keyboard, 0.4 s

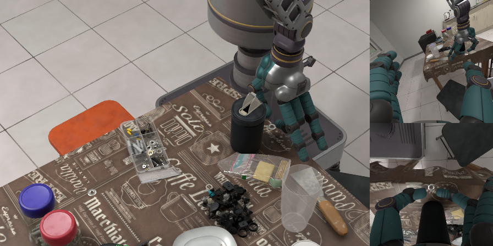R 237 1316 1228, -7 100 -5, 61 0 -79, 25, tips 0 -28 208, 37 162 209, 0 25 211, -37 162 209. L 705 1050 1248, -79 12 -61, -51 42 75, 202, tips 0 120 232, 37 -117 234, 0 -117 234, -37 -117 234. Camera 2090, -1 73 68, 100 1 0

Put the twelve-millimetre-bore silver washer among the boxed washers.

R> f5 x1
